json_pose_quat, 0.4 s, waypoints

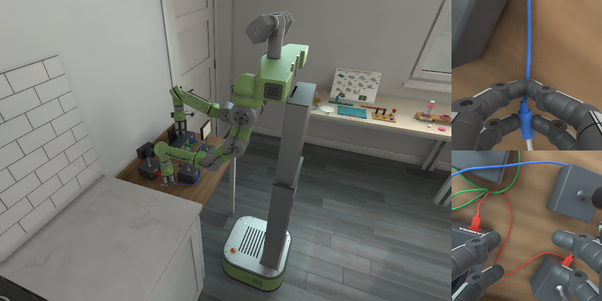R 569 -36 247, -7 10 -99, -38 92 12, 47, tips 18 -31 146, 18 31 146, -18 31 146, -18 -32 147. L 524 207 46, -6 -4 -100, -53 85 0, 0, tips 19 3 147, 18 -6 147, -18 -12 145, -18 11 145. Base. Camera -211 1103 1111, 31 -74 -60, -92 -39 0
{"right": {"position": [0.569, -0.036, 0.247], "rotation": [0.025, 0.198, -0.978, -0.057], "gripper": 0.047, "thumb": [0.018, -0.031, 0.146], "index": [0.018, 0.031, 0.146], "middle": [-0.018, 0.031, 0.146], "ring": [-0.018, -0.032, 0.147]}, "left": {"position": [0.524, 0.207, 0.046], "rotation": [0.035, 0.273, -0.961, 0.011], "gripper": 0.000, "thumb": [0.019, 0.003, 0.147], "index": [0.018, -0.006, 0.147], "middle": [-0.018, -0.012, 0.145], "ring": [-0.018, 0.011, 0.145]}, "base": [0.000, 0.000, 0.000]}

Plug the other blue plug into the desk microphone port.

{"right": {"position": [0.570, -0.033, 0.239], "gripper": 0.065, "thumb": [0.018, -0.043, 0.146], "index": [0.018, 0.042, 0.146], "middle": [-0.018, 0.043, 0.146], "ring": [-0.018, -0.043, 0.147]}, "left": {"position": [0.509, 0.206, 0.051], "rotation": [0.033, 0.275, -0.961, 0.011], "thumb": [0.019, -0.022, 0.131], "index": [0.018, 0.030, 0.122], "middle": [-0.018, 0.021, 0.126], "ring": [-0.018, -0.019, 0.127]}, "base": [0.001, 0.000, 0.000]}
